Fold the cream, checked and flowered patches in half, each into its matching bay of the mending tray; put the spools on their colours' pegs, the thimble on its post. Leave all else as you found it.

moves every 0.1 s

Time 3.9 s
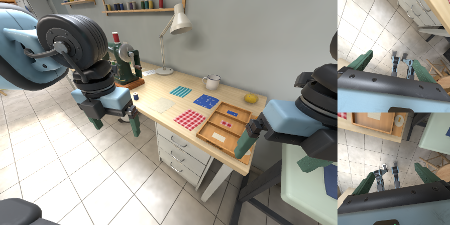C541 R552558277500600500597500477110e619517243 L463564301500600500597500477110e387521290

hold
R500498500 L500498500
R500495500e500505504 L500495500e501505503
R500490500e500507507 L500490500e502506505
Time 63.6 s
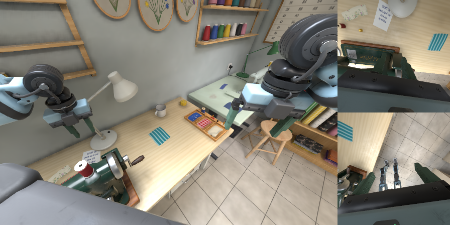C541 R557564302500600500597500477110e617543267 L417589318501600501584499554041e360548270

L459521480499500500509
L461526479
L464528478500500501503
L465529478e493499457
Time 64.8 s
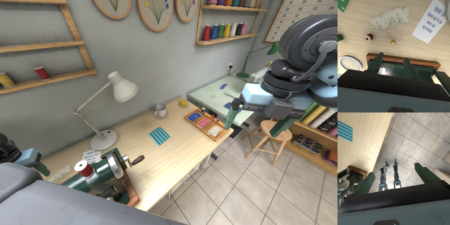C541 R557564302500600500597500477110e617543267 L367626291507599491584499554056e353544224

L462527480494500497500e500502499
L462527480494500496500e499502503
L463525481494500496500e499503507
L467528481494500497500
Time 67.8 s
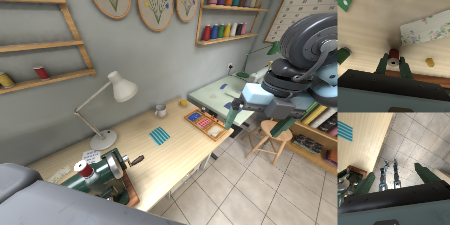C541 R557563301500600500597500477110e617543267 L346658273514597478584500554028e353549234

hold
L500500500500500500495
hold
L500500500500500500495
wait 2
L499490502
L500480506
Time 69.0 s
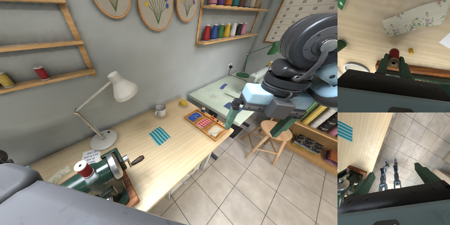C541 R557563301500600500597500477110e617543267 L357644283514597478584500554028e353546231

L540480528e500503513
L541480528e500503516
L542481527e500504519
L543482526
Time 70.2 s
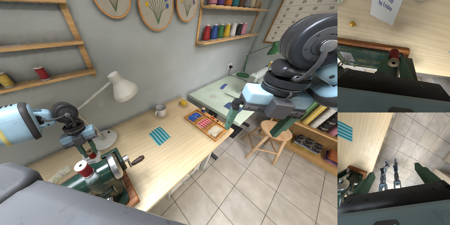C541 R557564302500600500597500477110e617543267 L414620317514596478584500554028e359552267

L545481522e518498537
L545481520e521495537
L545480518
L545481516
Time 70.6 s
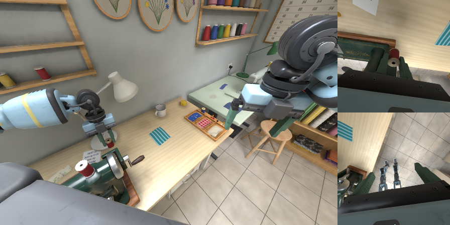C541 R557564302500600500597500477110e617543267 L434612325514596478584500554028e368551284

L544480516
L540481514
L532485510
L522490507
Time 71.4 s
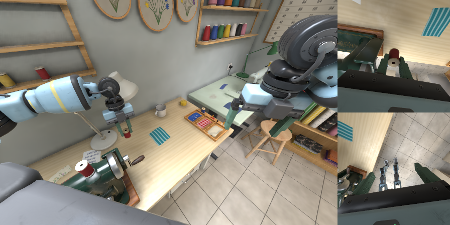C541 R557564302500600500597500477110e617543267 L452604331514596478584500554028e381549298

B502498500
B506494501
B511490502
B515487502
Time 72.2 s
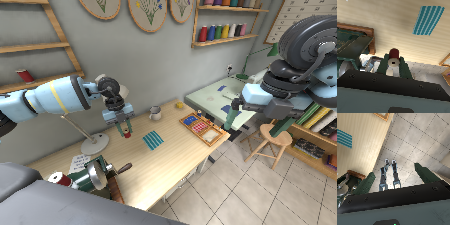C541 R557564302500600500597500477110e615543266 L452604331514596478584500554028e380549297

B532471505
B535469505
B537467506
B539465506
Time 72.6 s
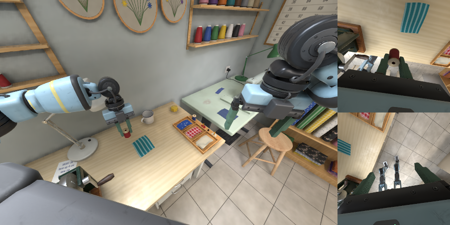C541 R557564302500600500597500477110e615543265 L452604331514596478584500554028e379549297

B540464506
B541463506
B542462507
B542462507
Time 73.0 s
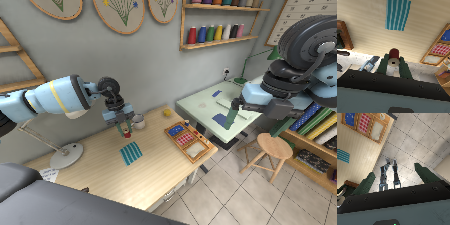C541 R557564302500600500597500477110e614543265 L452604331514596478584500554028e379549297

B541463506
B540464506
B539465506
B538466506
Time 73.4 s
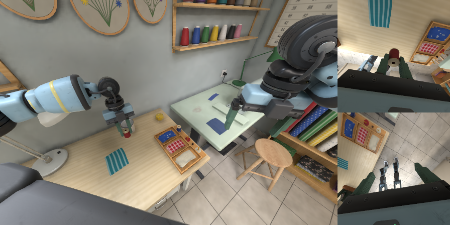C541 R557564302500600500597500477110e614543265 L452604331514596478584500554028e379549297

B536468505
B533471505
B529473505
B526476504
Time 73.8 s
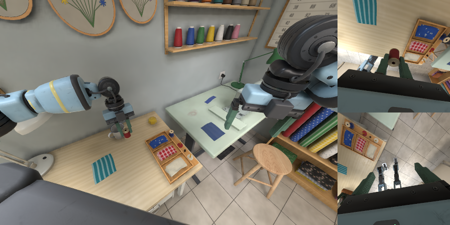C541 R557564302500600500597500477110e615543265 L452604331514596478584500554028e380549297

B523479503
B520482503
B516486503
B512490502
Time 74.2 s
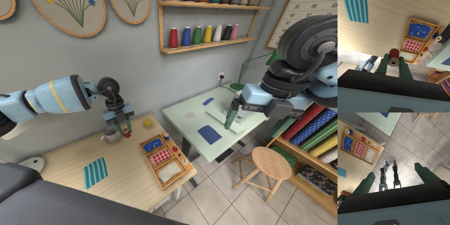C541 R557564302500600500597500477110e616543266 L452604331514596478584500554028e380549297

B507494501
B503497500
hold
hold
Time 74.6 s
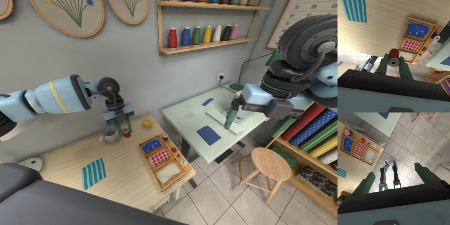C541 R557564302500600500597500477110e617543267 L452604331514596478584500554028e381549298

hold
hold
hold
L508505502
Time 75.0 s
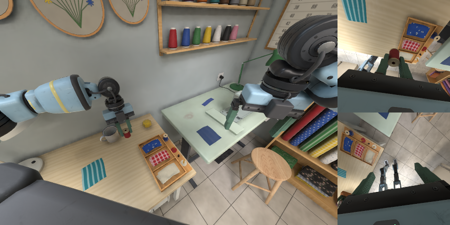C541 R557564302500600500597500477110e617543267 L452604331514596478584500554028e381549298

L518511504
L527518507
L535522509
L540525510
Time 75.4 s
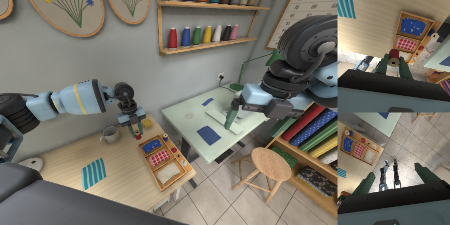C541 R557564302500600500597500477110e617543267 L465612334514596477584501554028e390553305

L542527510501500500500
L543527510
L543527510e540511516
L543527510
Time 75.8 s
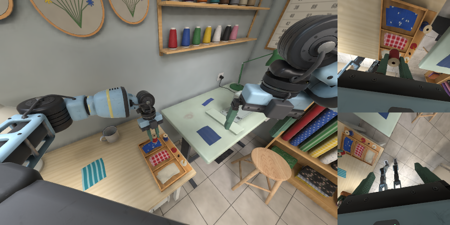C541 R557564302500600500597500477110e617543267 L484624339514596478584501554028e407558313

L543526511
L542527511
L541527510
L537527509
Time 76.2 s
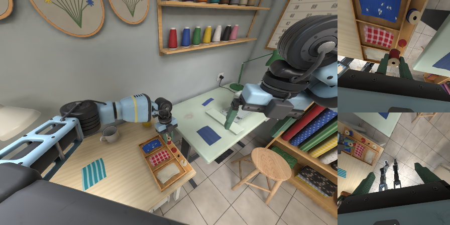C541 R557564302500600500597500477110e617543267 L503636343514596477584501554028e428565316

L530526508
L517524504
L505519502
L499511501
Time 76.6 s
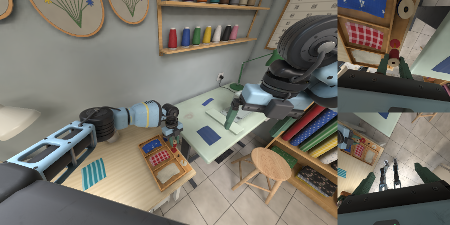C541 R557564302500600500597500477110e617543267 L509646345514597478584500554028e439571315

L499504500
hold
hold
hold
L499502500
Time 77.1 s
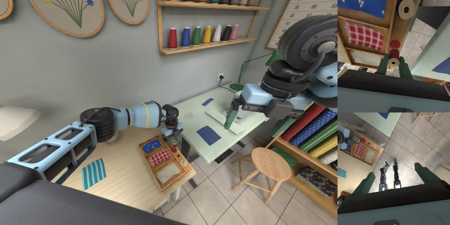C541 R557564302500600500597500477110e617543267 L509646345514597478584500554028e439572315

L499504500
L499506500
L500505500
L500505500
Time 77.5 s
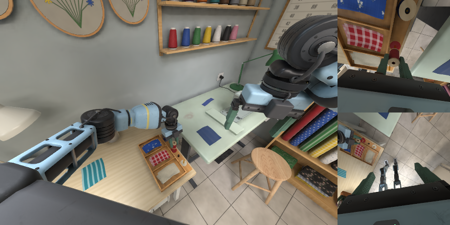C541 R557564302500600500597500477110e617543267 L509648345514597478584500554028e440573315

L500505501
L500505500
L500505500
L500506500
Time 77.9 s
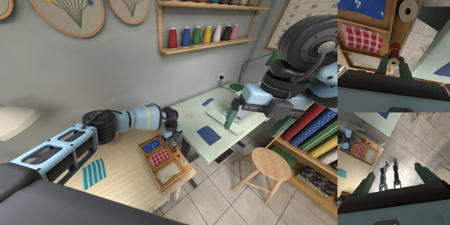C541 R557564302500600500597500477110e617543267 L509650345514597478584500554028e440574315

L500506500
L500506500
L500505500
L500505500
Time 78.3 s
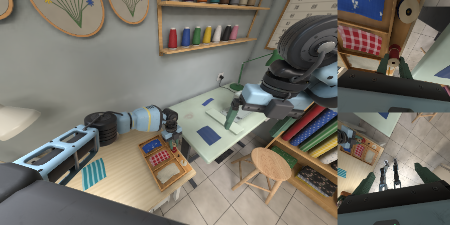C541 R557564302500600500597500477110e617543267 L509653345514597478584500554028e441576314

L500505500
L500506500
L500505500
L500505500
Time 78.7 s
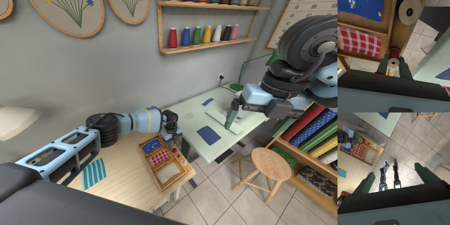C541 R557564302500600500597500477110e617543267 L509655345514597478584500554028e442577314

L500506500
L500506500
L500505500
hold
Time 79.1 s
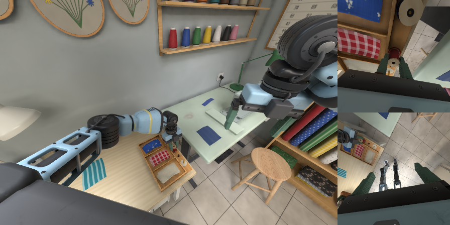C541 R557564302500600500597500477110e617543267 L509657345514596478584500554028e443578313

L500500500
hold
hold
hold
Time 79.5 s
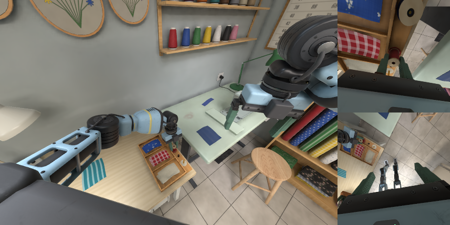C541 R557564302500600500597500477110e617543267 L509657345514597478584500554028e443578313

hold
hold
L500500500500500500513
hold
hold
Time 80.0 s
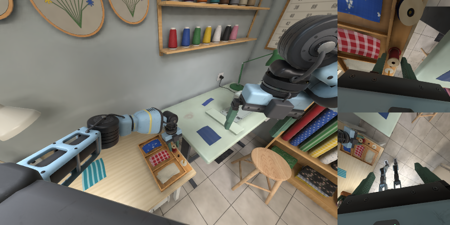C541 R557564302500600500597500477110e617543267 L509657345514597478584500554041e443578313

hold
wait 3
L500492500
L499481500
L496469499501500500500
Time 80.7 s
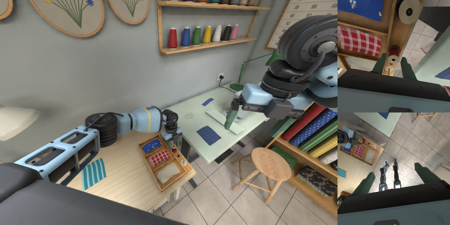C541 R557564302500600500597500477110e617543267 L509653345514597478584500554041e441576314

L492463497
L480462494502499502500
L467466490503498503500
L460469489504497503500
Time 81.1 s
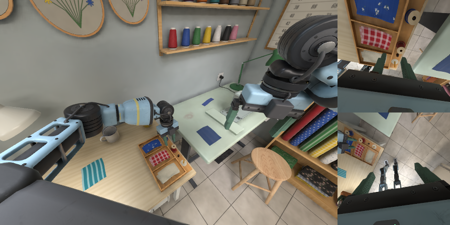C541 R557564302500600500597500477110e617543267 L500637342512598482583500555041e427566316

L457469488504497503500
L457470487503497504500
L457470487503498504500
L457470487504498504500
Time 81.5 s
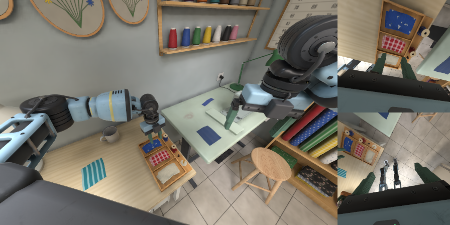C541 R557564302500600500597500477110e617543267 L481624337508599489581500559041e406557313

L457470487504497504500
L457469488503497503500e462480481
L457469488503497503500e463481478
L456470487504497504500e465484475
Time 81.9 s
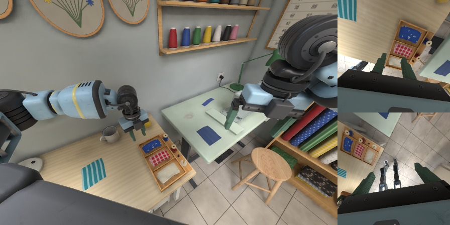C541 R557564302500600500597500477110e617543267 L462610331503600496578500562041e389549304

L456469487504498504500
L457470488503498504500
L457469488504497504500
L458469488504497504500
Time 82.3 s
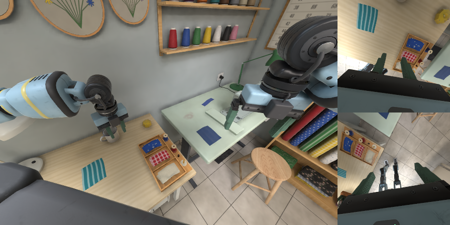C541 R557564302500600500597500477110e617543267 L443597326498600503576500565041e374544291

L457469487503497504500
L458471488503498504500
L461473489504498503500
L469478491503498503500
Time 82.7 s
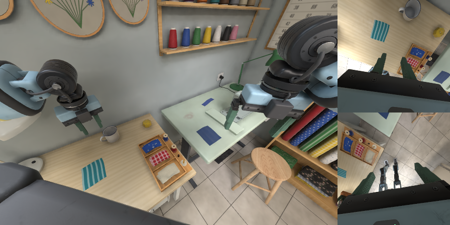C541 R557564302500600500597500477110e617543267 L425584321493599509573499568041e364543276

L478484494
L488491497500499501500
L496497499500499501500
L500500500
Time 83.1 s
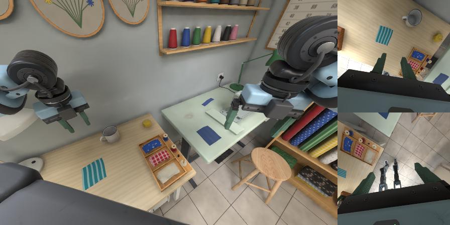C541 R557564302500600500597500477110e617543267 L418579319491599510572500569041e361544271

hold
hold
B499501500
B496504501
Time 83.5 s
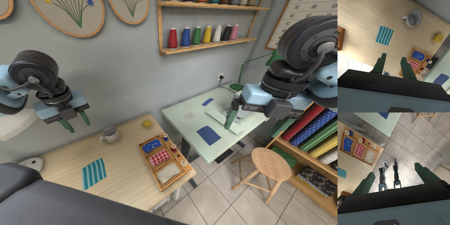C541 R557564302500600500597500477110e617543267 L418579319490599510572500569041e361544272

B493508502
B490512503
B487515503
B484518504
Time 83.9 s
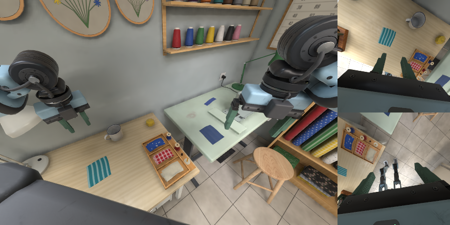C541 R557564302500600500597500477110e617543267 L419579319490599510572500569041e361544272

B481521505
B478524505
B476527506
B474529507
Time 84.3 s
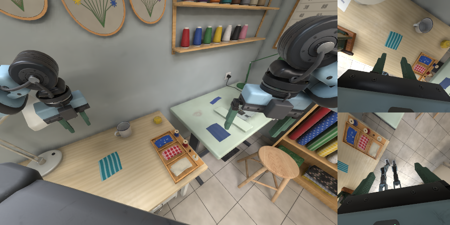C541 R557564302500600500597500477110e616543267 L418579319490599510572500569041e361544272

B473531507
B471533507
B469534508
B467536508
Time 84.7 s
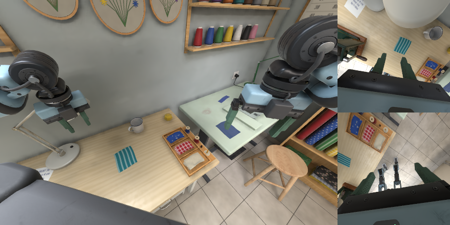C541 R557564302500600500597500477110e616543267 L418579319490599510572500569041e361544271

B467537508
B467537509
B466537509
B466538508
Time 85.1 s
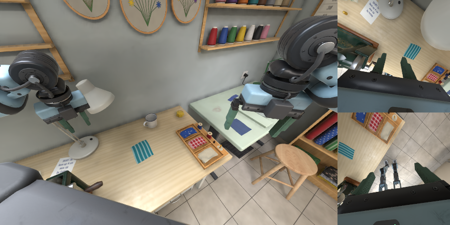C541 R557564302500600500597500477110e617543267 L419579319490599510572500569041e361544272

B466538508
B467537509
B468536509
B469535508
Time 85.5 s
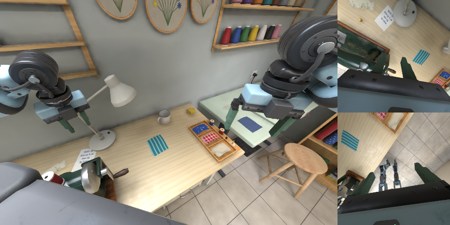C541 R557564302500600500597500477110e617543267 L419579319490599510572500569041e362544272

B470533507
B471531507
B473529507
B476527506
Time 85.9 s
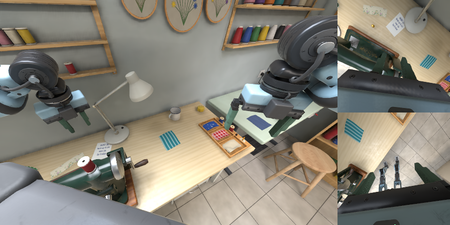C541 R557564302500600500597500477110e617543267 L419579319490599510572500569041e362544272

B479525505
B481522505
B483519505
B486515504
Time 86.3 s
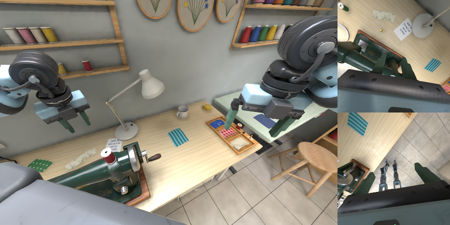C541 R557564302500600500597500477110e617543267 L419580319490599510572500569041e361544272

B489512502
B492509501
B496505501
hold
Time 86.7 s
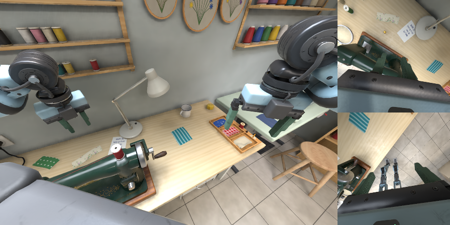C541 R557564302500600500597500477110e617543267 L419579319490599510572500569041e362544272

hold
hold
hold
hold
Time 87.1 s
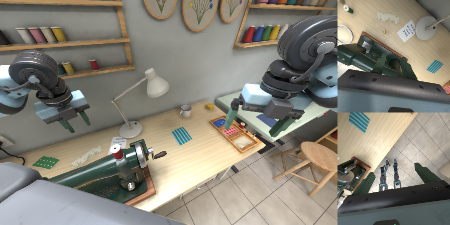C541 R557564302500600500597500477110e617543267 L418579319490599510572500569041e361544272

L491506497500497501500
L482512495500492502503
L471519492500488504500
L463524490501485505500
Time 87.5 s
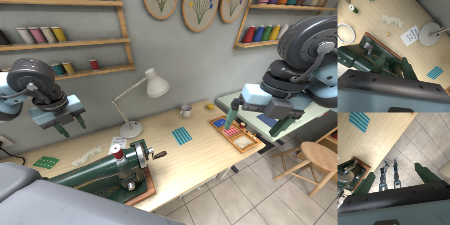C541 R557564302500600500597500477110e617543267 L411584317486599509564503577044e358546266

L459527489501484505500
L457528488501483505500
L457528487501482505500
L457528488500482506504
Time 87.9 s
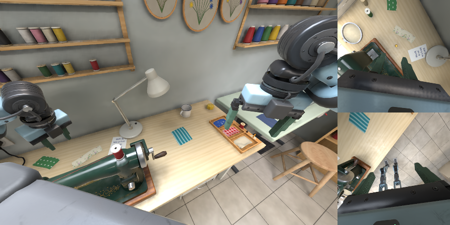C541 R557564302500600500597500477110e617543267 L393597312477597505542505591044e354549251

L457528488500483506500
L458528488501483506500e496505474
L458527487501483506500
L458527487501483505500
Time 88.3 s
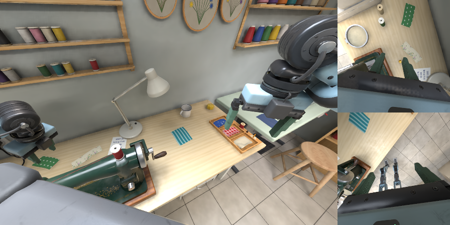C541 R557564302500600500597500477110e617543267 L374609306468595498516507598048e353550240

L458527487501483505500
L458528487501483506504
L458528488501482506500e500502495
L458527488501482505500e500503497
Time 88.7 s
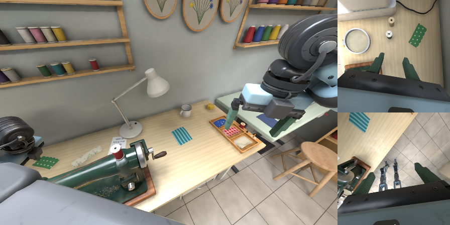C541 R557564302500600500597500477110e617543267 L355621301462592490488506599052e353550236

L458527487501483505500e500501500
L459528486500483506503e500501504
L459527487501483506500e500502507
L459527488501483506500e500502511
